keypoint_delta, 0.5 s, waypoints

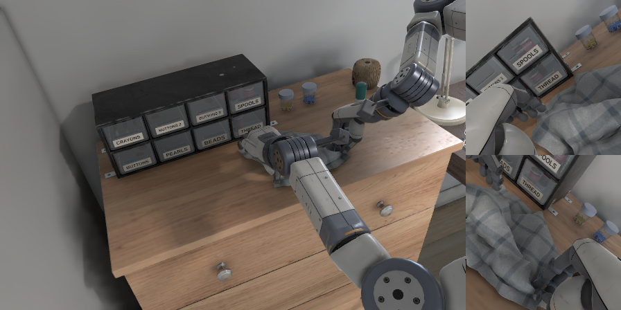R 184 537 658, -13 99 -4, -58 -5 81, 0, tips 15 44 122, 20 55 126, 4 50 124, -13 48 122, -28 50 109. L 13 526 625, -11 93 34, 33 36 -87, 80, tips 15 1 124, 21 -94 126, 4 -94 125, -13 -95 122, -28 -97 106. Camera 558, -8 62 78, 99 12 0

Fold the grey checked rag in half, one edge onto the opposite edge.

R500500500t503517492i499485494m501496498r500501500l500501500 L506507486480487543488502475t501473499i500509501m500511500r500508500l500507503
